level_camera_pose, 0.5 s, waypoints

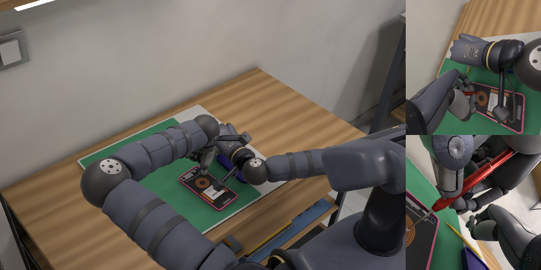R 45 960 1072, -26 64 73, -52 -73 45, 0, tips 35 65 102, 21 42 64, 5 40 64, -10 38 59, -22 38 55. L 23 950 926, -7 98 -18, -1 -19 -98, 0, tips 18 -36 106, 19 -57 107, 6 -45 63, -11 -43 56, -22 -42 51. Base. Camera 1796, 2 66 75, 100 -2 0
R511740518474564573448427545000t500500500i500500500m500500500r500500500l500500500 L506738481493598482499481402000t500500500i500500500m500500500r500500500l500500500 B500500500

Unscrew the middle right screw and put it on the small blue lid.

Ri500500501 L506738481497598480520481404000t501492496i501506497
